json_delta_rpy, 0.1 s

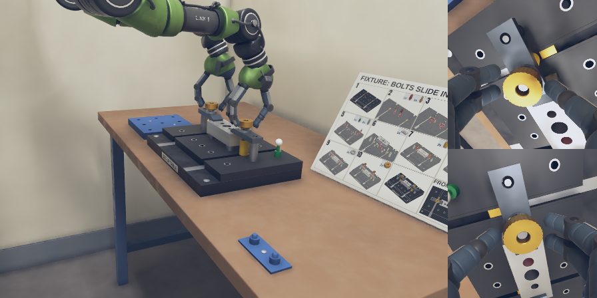R 592 -102 142, -17 2 -99, -98 12 17, 42, tips 0 -30 145, 12 29 147, -12 30 147. L 592 99 142, -14 9 -99, 81 -56 -17, 43, tips 0 31 145, 12 -30 147, -12 -29 147. Base. Camera 62 -956 413, 45 83 -33, 88 -47 5

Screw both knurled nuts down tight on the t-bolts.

{}
